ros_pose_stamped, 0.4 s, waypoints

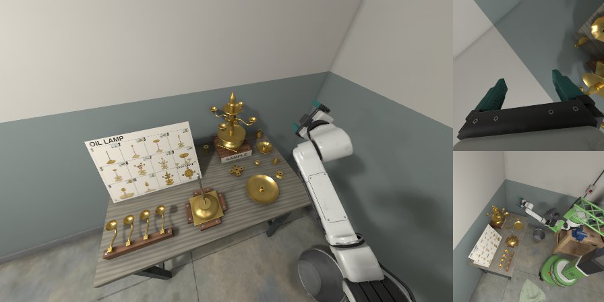R 1068 0 352, 97 7 -23, -23 42 -88, 94. Base. Head 10 47. Camera 520 209 689, 67 12 -73, 18 -98 0
pose: {position: {x: 1.0685, y: -0.0004, z: 0.3522}, orientation: {x: -0.441, y: 0.647, z: -0.313, w: 0.537}}
gripper: {position: 0.0940}
base: {forward: 0.0000, left: 0.0000, turn_left: 0.000}
head: {pan: 0.182, tilt: 0.825}

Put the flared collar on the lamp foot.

pose: {position: {x: 1.0580, y: 0.1092, z: 0.3362}, orientation: {x: -0.640, y: 0.449, z: -0.363, w: 0.507}}
base: {forward: 0.0001, left: -0.0001, turn_left: 0.000}
